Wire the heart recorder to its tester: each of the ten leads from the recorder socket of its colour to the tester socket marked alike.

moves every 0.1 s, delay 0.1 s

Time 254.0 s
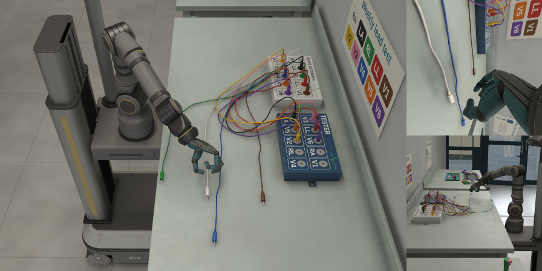C547 R503752448503575434600499503010t514523591i514556591m505537562e436693539

R501507498
R501503499500500500500
R500501499
hold
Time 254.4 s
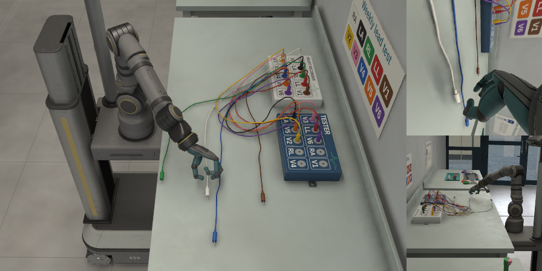C547 R503755447503575434600500503010t514523591i514556591m505537562e437693538

hold
R501500500
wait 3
R501509496t500502500i500498500
R501517492501501501500t501503499i501498499m500500499
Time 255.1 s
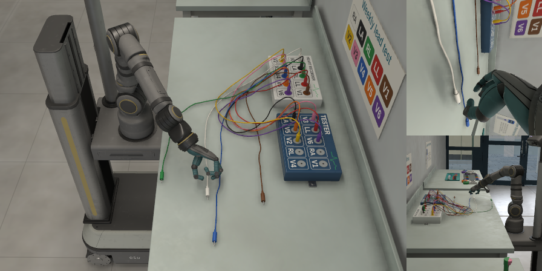C547 R503755447503575434600499503010t514523591i514555591m505537562e437693538

R501524490t500502500i500498500m499500500
R501524490t500502499i500498499m500500499
R500521493t501505498i501495498m500500498
R500518495t501500500i500499500m500500501
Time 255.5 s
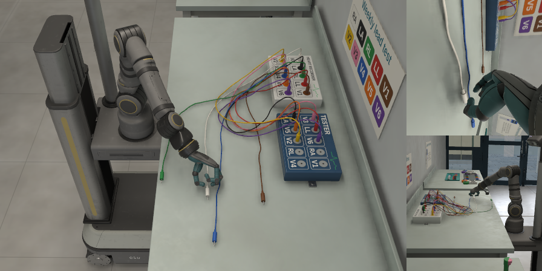C547 R503762444501576435600500503006t514526590i515553591m505536562e445694536

R500512498t500502501i500497502m500500501
R500507499t500501501i500497502
R501503500t500502501
Rt500500499i500499499
